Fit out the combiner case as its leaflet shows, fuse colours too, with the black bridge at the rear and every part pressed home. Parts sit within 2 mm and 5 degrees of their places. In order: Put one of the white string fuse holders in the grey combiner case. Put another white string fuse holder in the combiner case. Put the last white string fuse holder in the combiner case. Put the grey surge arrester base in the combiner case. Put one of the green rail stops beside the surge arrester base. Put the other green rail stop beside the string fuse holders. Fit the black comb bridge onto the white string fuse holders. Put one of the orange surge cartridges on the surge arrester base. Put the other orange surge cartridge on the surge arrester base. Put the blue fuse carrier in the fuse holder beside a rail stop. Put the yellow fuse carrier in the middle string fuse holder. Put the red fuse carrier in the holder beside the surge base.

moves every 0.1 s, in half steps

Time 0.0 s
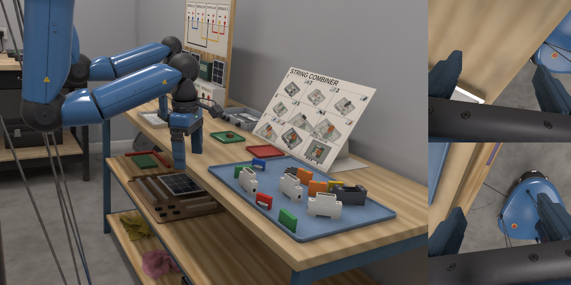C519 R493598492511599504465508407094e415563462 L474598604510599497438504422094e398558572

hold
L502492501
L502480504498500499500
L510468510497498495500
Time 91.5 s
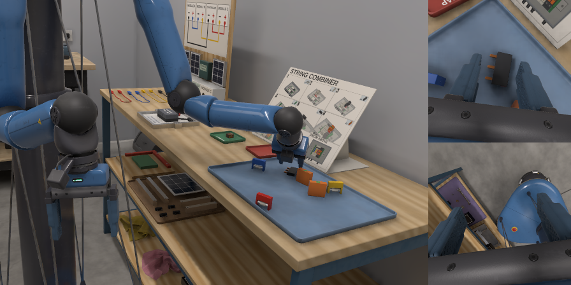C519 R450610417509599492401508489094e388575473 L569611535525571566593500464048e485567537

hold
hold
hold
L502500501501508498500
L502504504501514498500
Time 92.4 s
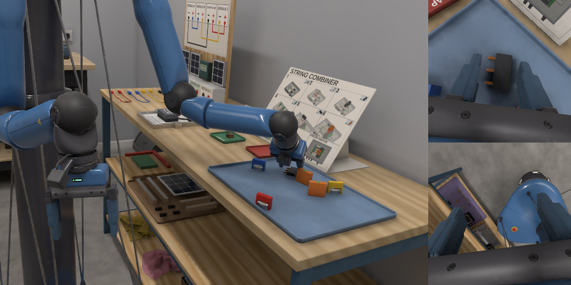C519 R450610417509599492401508489094e388575473 L570615538530571564590500457048e483568539

L505516509
L502510504
hold
L500500500
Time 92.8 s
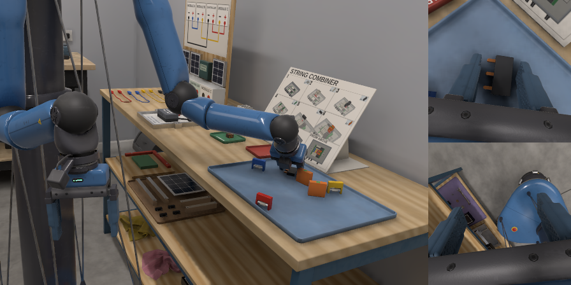C519 R450610417509599492401508489094e388575473 L571617539530571564590500457048e483568540

L500498500500500500475
hold
hold
L500500500
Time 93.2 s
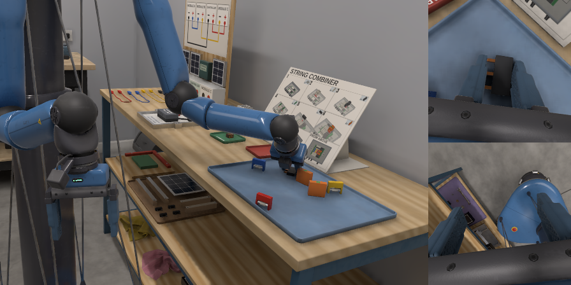C519 R450610417509599492401508489094e388575473 L571617539530571564590500457034e483568540

hold
hold
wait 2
L497486500498498496500
L491472498495494491500
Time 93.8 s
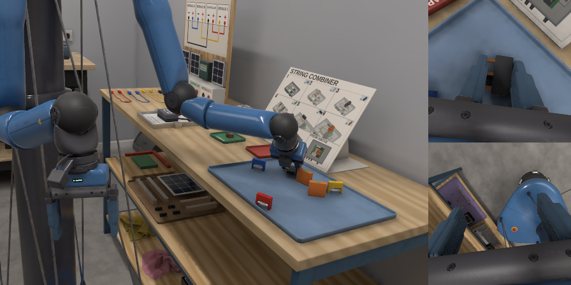C519 R450610417509599492401508489094e388575473 L570615539531571564591498458034e483569540

L478462496489488479500
L467458494480480467500
L456458491472472455500
L450464489465466447500
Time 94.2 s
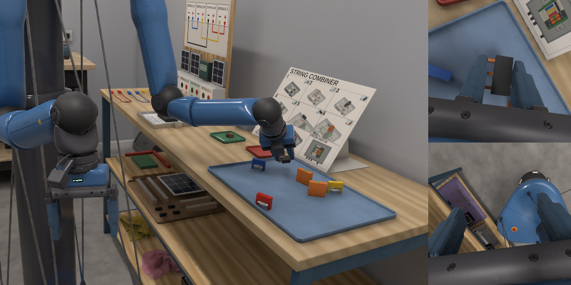C519 R450610417509599492401508489094e388575473 L562606537541571557591466477034e473572544

L449474488456462445500
L450484486451460446500
L453490486447460448500
L451496487441460452500
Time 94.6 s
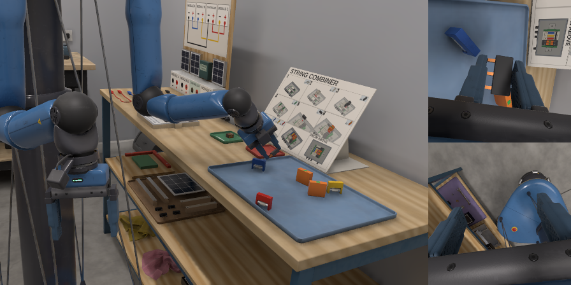C519 R450610417509599492401508489094e388575473 L551603534555571544570432523034e458575553

L451498487438460456500
L453500486437460461500
L451504485435460467500
L450510486432462470500
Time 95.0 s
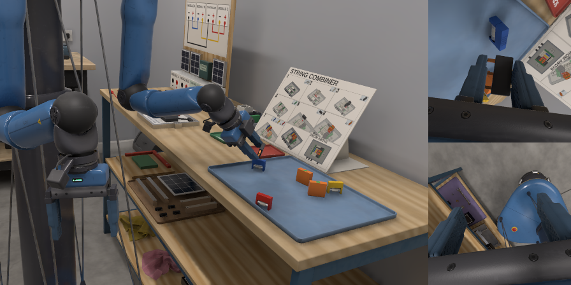C519 R450610417509599492401508489094e388575473 L541603530565571527536440572034e444575564

L450514486431462474500
L450520486434464481500
L453526486439468488500
L457530487446472491500
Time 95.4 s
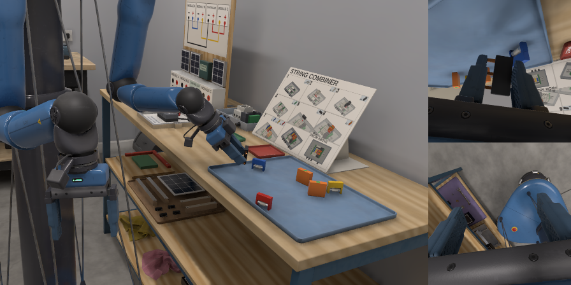C519 R450610417509599492401508489094e388575473 L530608527570571511507478597034e433571575

L465532490458478495500
L472532493468484498500
L482526496480490500500
L490520497490494500500
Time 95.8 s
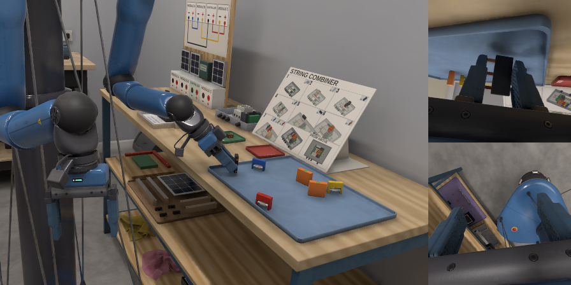C519 R450610417509599492401508489094e388575473 L525614526570571504496499600034e429569582

L497512498496498499500
L500508500
hold
hold
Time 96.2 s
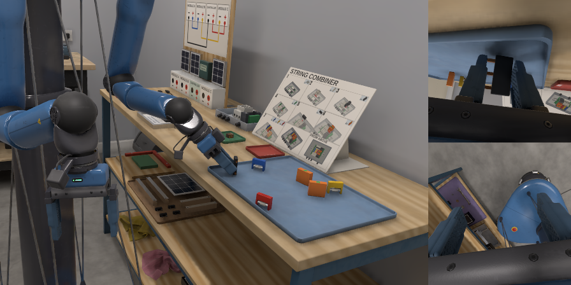C519 R450610417509599492401508489094e388575473 L524616526571571503496500600034e429569582

L499502502500500500511
hold
hold
L500502500
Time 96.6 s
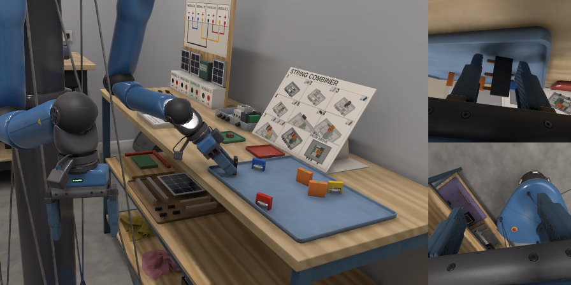C519 R450610417509599492401508489094e388575473 L524616526571570503496500600045e429568583

hold
hold
hold
hold
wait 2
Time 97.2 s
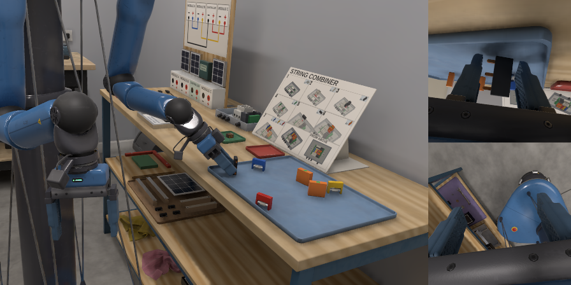C519 R450610417509599492401508489094e388575473 L524616526571571503496500600045e429569582

L500486500
L500470500500498503500
L502450501502498504500
L506434499501496506478
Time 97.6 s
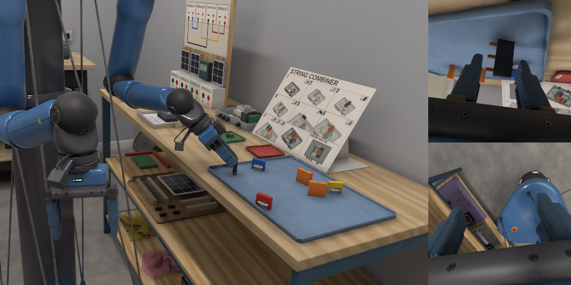C519 R450610417509599492401508489094e388575473 L525608526569572504495499600045e429569582

L514426498497488508500
L524428496489482507500
L535444492476474504500
L541466489464466500500
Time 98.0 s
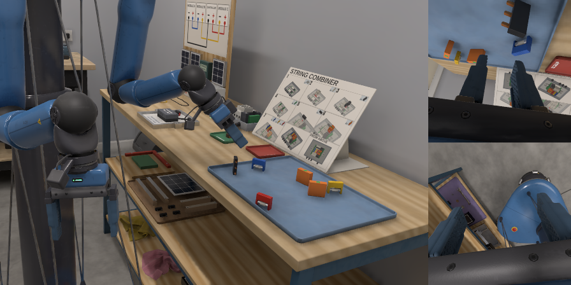C519 R450610417509599492401508489094e388575473 L531594524565576505478512597026e434572573

L545480487451462497500
L544484486438460498500
L541486486430460499500
L538486484426464503500
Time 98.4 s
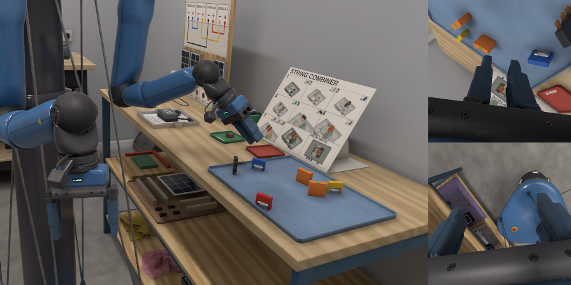C519 R450610417509599492401508489094e388575473 L540591521567574489452553570023e436573567

L531488483424468509500
L526490483422474515500
L521490483423480521500
L515490484423486526500
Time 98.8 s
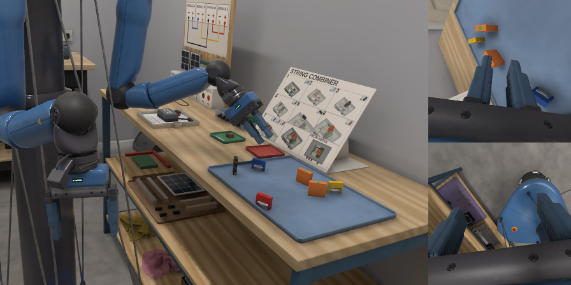C519 R450610417509599492401508489094e388575473 L546589518562567459434573521023e436574562

L505494487424492535500
L496498492428498540500
L486502499432504548500
L473508509437510552500
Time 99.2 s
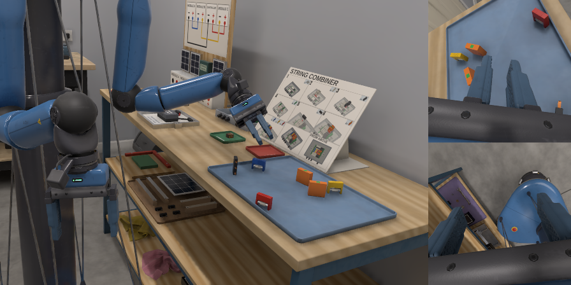C519 R450610417509599492401508489094e388575473 L544589517542554427414548486023e440575557

L456518524445516551500
L444526535455518548500
L442528541468520541500
L446532539480520532500
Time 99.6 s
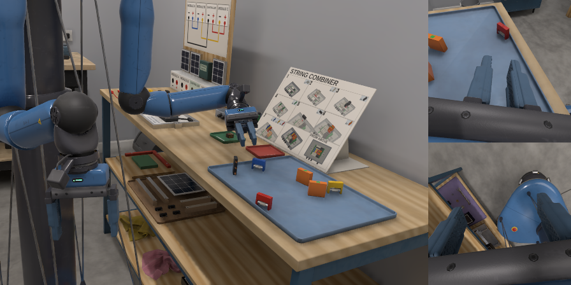C519 R450610417509599492401508489094e388575473 L533595525516537409402513488023e446575555

L455530531489516524500
L467526523495512516500
L479520514499508512500
L489516507
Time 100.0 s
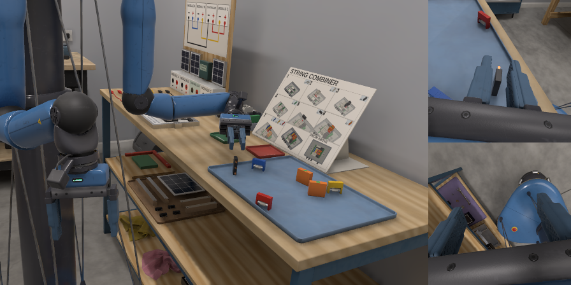C519 R450610417509599492401508489094e388575473 L526600530505534406400500495023e449575555

L496508502500502503500
hold
hold
L497518500
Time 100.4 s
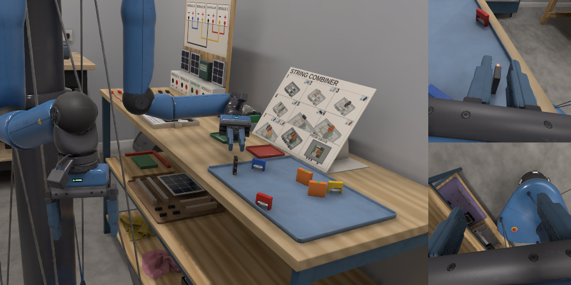C519 R450610417509599492401508489094e388575473 L526601530504534406400500496023e449575556

L496536499
L498542499500502500500
L500542500
L500542500
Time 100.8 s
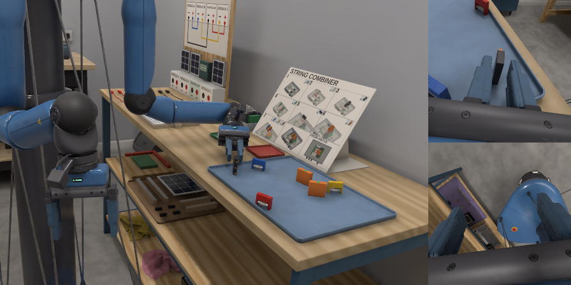C519 R450610417509599492401508489094e388575473 L526610530503534406400500497023e451575556

L500538500
L500526500
L500516500
hold
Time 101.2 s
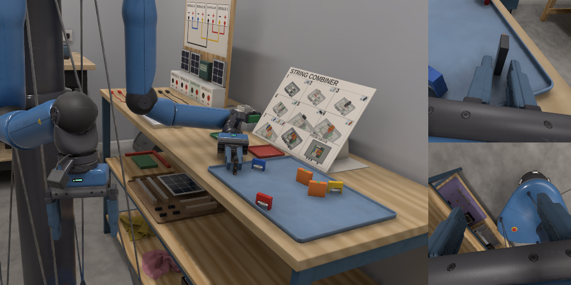C519 R450610417509599492401508489094e388575473 L526615530503534406400500497023e452575556

hold
L500500500500500500477
hold
hold
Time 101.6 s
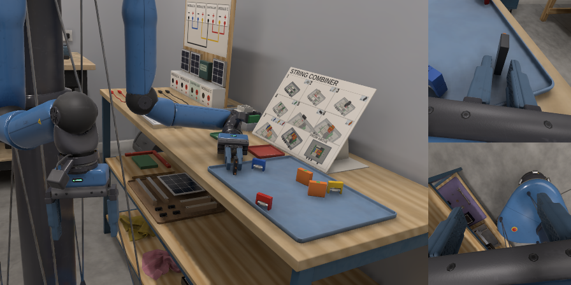C519 R450610417509599492401508489094e388575473 L526616530503534406400500497023e452575556

hold
hold
hold
hold
hold
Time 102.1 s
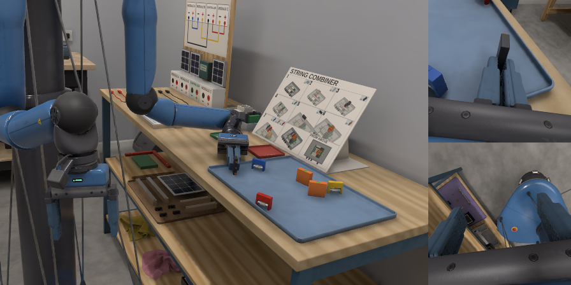C519 R450610417509599492401508489094e388575473 L526616530503534406400500497009e452575556

L500484503
L502468504
L507452511501498498500
L514438518
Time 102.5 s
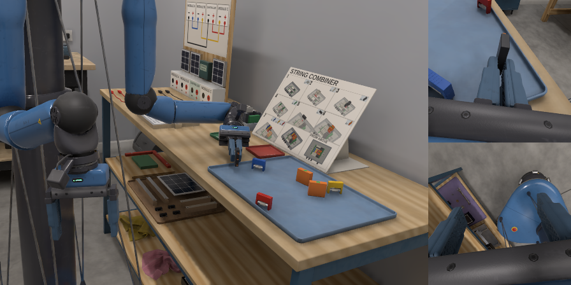C519 R450610417509599492401508489094e388575473 L527607531504535406400500496009e451575556

L523422528501496498500
L535410540501492496500
L546410554506482489500
L556416564511472486500
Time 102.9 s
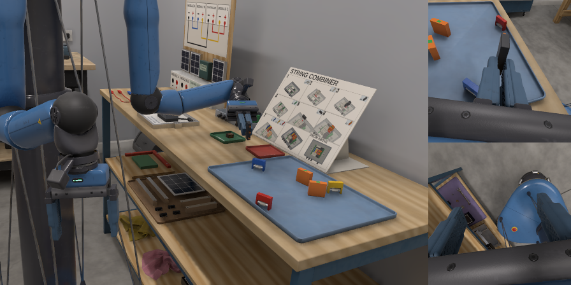C519 R450610417509599492401508489094e388575473 L535589542516538409401506486009e455575558

L566434575519456479500
L571452581528442474500
L568468581537434476500
L562480579542432482500
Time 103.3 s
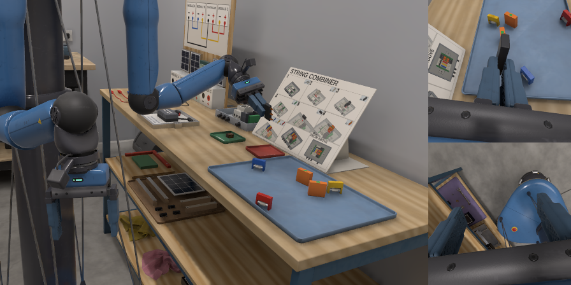C519 R450610417509599492401508489094e388575473 L550579559557551436418529450009e453575557

L558488578546432490500
L554492578545434497500
L546494571542440505500
L536496564535446510500
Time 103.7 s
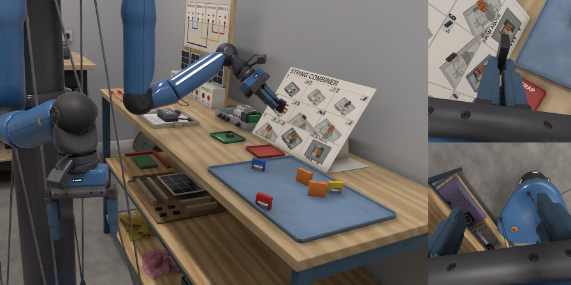C519 R450610417509599492401508489094e388575473 L561577575576564486446549431009e450575556

L529496553529454512500
L522498543523464513500
L517502531515474510500
L510504520509482507500
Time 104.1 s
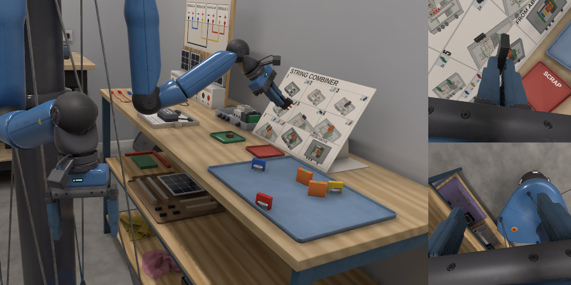C519 R450610417509599492401508489094e388575473 L565577584570570514460555427009e456575558

L504504511503490505500
hold
hold
hold
R500504500 L498504499
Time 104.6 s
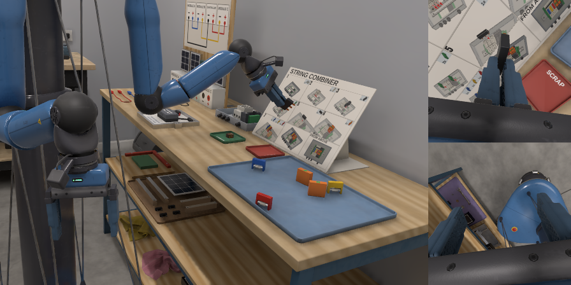C519 R450610417509599492401508489094e388575473 L565577585569571517461555426009e458575558

R500516500e500518500 L500516500e500518500
R500532500e500536500 L500532500e502536501
R500546500e499544502 L500544500e498544499
R500550500e498542503 L501550498e494542498
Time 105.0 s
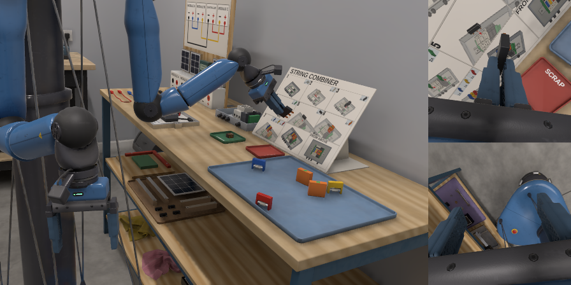C519 R450619417509599492401508489094e387581473 L565585585569571517461555426009e457581558

R500548500e499540502 L500548500e496542499
R500540500e500540500 L500540500e500540500
R500534500e501540498 L500534500e503540500
R499524502e502540497 L500524500e507538501
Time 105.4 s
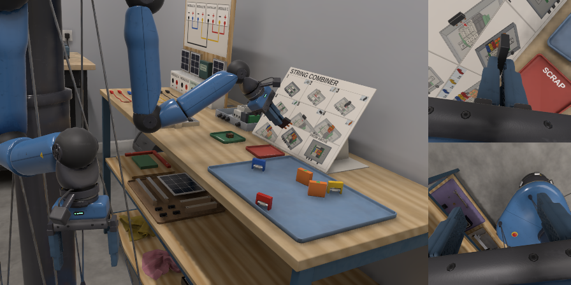C519 R450627417509599492401508489094e387590473 L565594585569571517461555426009e457590558

hold
hold
hold
R498502499
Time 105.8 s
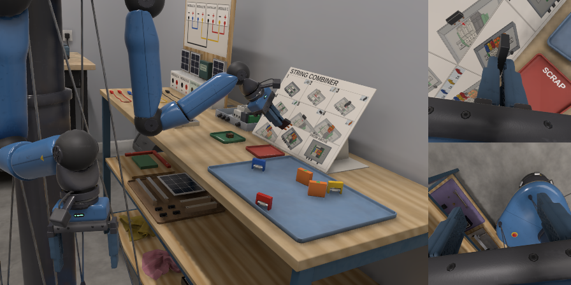C519 R450628417509599492401508489094e388592473 L566595585569571517461555426009e458593558

hold
L500496500503500500500
L499482502
L499466507504500495500
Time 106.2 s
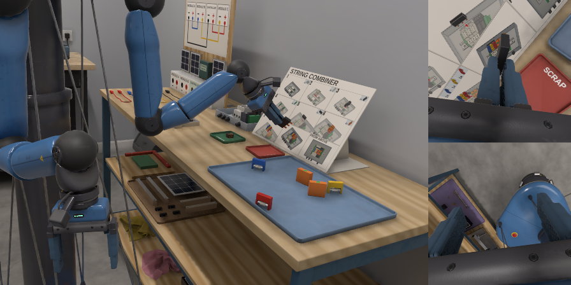C519 R450628417509599492401508489094e388592473 L565592585569570518461556427009e459593558

L500446520509498489500
L499430537516496482500
L497418559526494480500
L494414579535490484500
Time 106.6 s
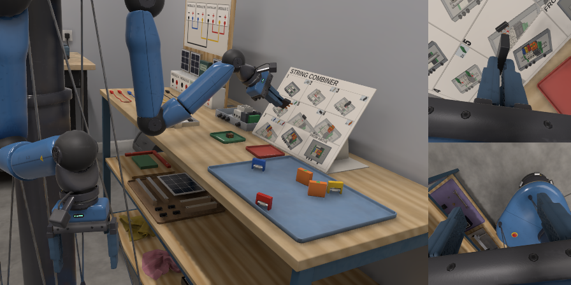C519 R450628417509599492401508489094e388592473 L565576595576558530471571436009e460593559

L490420597536488503500
L486436609533486523500
L483454619529484538500
L482470623527484547500
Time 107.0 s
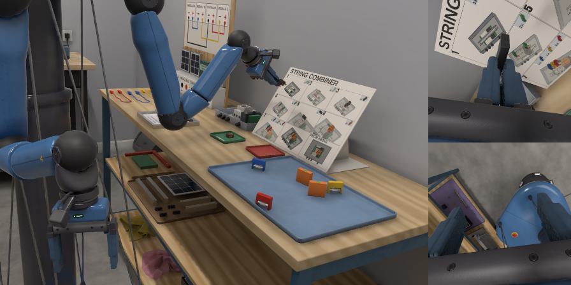C519 R450628417509599493401508489094e388592473 L562563619561561551463579451009e476590567

L478484625522486550500
L475494626515488552500
L477502624508492552500
L478506622502496550500
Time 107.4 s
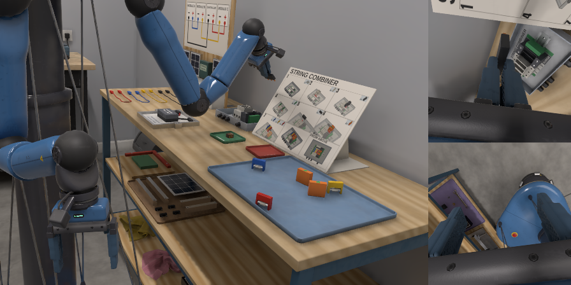C519 R450628417509599493401508489094e388592473 L557562646531573561438564454009e492580581

L478510622496498548500
L479516621490500543500
L481524615487502536500
L483534606487504530500
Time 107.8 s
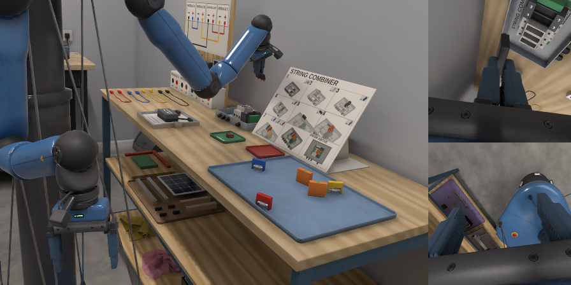C519 R450628417509599493401508489094e388592473 L552567672508584554422539451009e500568597

L486550586486506525500
L489568563484506520500
L492584537477504523500
L492590517472502526500
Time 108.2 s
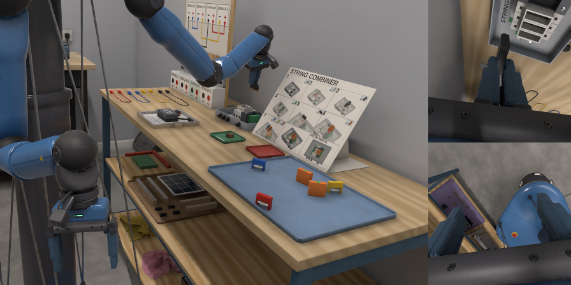C519 R450628417509599493401508489094e388592473 L549582685493591541415516449009e502560607

L495582503476500524500
L496566499482500516500
L498548499490500510500
L498534499495500503500
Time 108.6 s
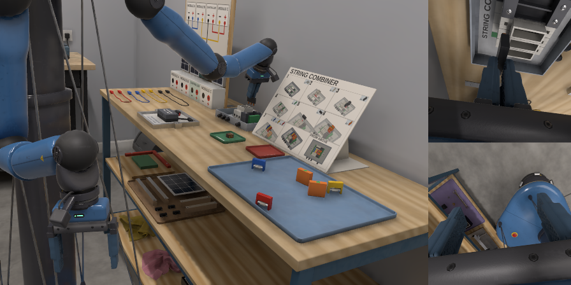C519 R450628417509599492401508489094e388592473 L549595685482594530414500448009e504554611

L500520497
L498510499
L500504500
hold
